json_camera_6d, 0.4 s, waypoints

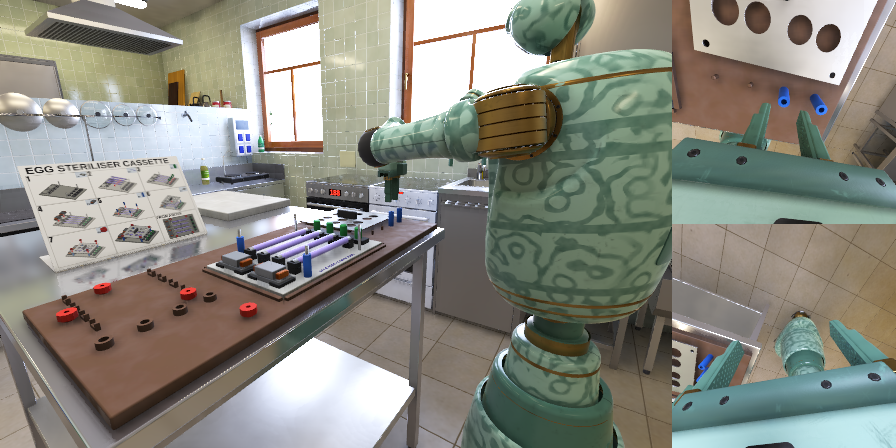R 485 -227 1227, 3 97 25, 100 -2 -2, 110. L 185 -88 1102, 2 96 26, 60 -22 77, 35. Base. Camera 323, -3 -97 -26
{"right": {"position": [0.485, -0.227, 1.227], "rotation": [0.015, -0.252, 0.967, 1.000, -0.022, -0.022], "gripper": 0.110}, "left": {"position": [0.185, -0.088, 1.102], "rotation": [-0.798, -0.142, 0.586, 0.603, -0.222, 0.766], "gripper": 0.035}, "base": [0.000, 0.000, 0.000]}

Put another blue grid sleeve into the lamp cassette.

{"right": {"position": [0.485, -0.227, 1.227], "rotation": [0.015, -0.253, 0.967, 1.000, -0.022, -0.022], "gripper": 0.110}, "left": {"position": [0.186, -0.032, 1.118], "rotation": [-0.798, -0.142, 0.586, 0.603, -0.223, 0.766], "gripper": 0.035}, "base": [0.000, 0.000, 0.000]}
